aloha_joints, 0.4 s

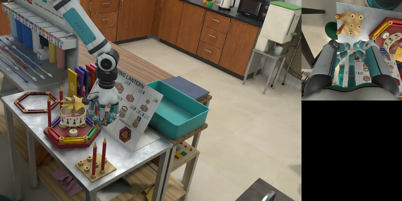R joints 52 45 94 0 41 -91, 414 -453 1040, 0 0 -100, 78 62 0, 24, tips 0 -19 146, 19 -6 146, 12 16 146, -12 16 147, -19 -6 146. Torso joints 883. Base. Camera -258 -1159 1715, 70 51 -50, 65 -75 14
[0.908, 0.789, 1.635, 0.002, 0.718, -1.584, 0.15, 0.000, -0.019, 0.146, 0.019, -0.006, 0.146, 0.012, 0.016, 0.146, -0.012, 0.016, 0.147, -0.019, -0.006, 0.146, 0.883, 0.000, 0.000, 0.000]

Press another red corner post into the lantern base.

[0.988, 0.865, 1.552, 0.004, 0.721, -1.632, 0.15, 0.000, -0.019, 0.146, 0.019, -0.006, 0.146, 0.012, 0.016, 0.146, -0.013, 0.017, 0.146, -0.019, -0.006, 0.146, 0.883, 0.000, 0.000, 0.000]
